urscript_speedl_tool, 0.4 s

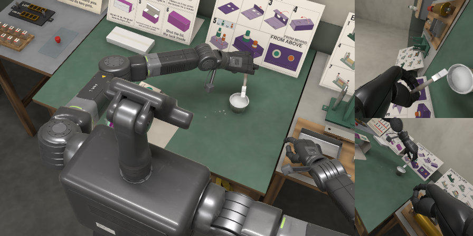R 374 1038 601, -7 98 21, 2 -21 98, 0, tips 32 78 95, 29 110 121, 5 40 64, -10 38 59, -22 37 54. L 269 1026 974, 37 74 56, -93 24 29, 8, tips 15 -35 124, 24 -58 125, 6 -59 125, -10 -42 56, -22 -42 51. Base. Camera 1976, 1 81 59, 100 -1 0

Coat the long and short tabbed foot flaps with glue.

speedl(in_tool([0.000, 0.000, 0.000, 0.00, 0.00, 0.00]), a=5) # right
rq_move(255) # right
set_thumb([0.000, 0.000, 0.000]) # right
set_index([0.000, 0.000, 0.000]) # right
set_middle([0.000, 0.000, 0.000]) # right
set_ring([0.000, 0.000, 0.000]) # right
set_little([0.000, 0.000, 0.000]) # right
speedl(in_tool([0.003, -0.040, -0.029, 0.37, -0.19, 0.57]), a=5) # left
rq_move(255) # left
set_thumb([0.000, 0.000, 0.000]) # left
set_index([0.000, 0.000, 0.000]) # left
set_middle([0.000, 0.000, 0.000]) # left
set_ring([0.000, 0.000, 0.000]) # left
set_little([0.000, 0.000, 0.000]) # left
set_base([0.000, 0.000, 0.000])
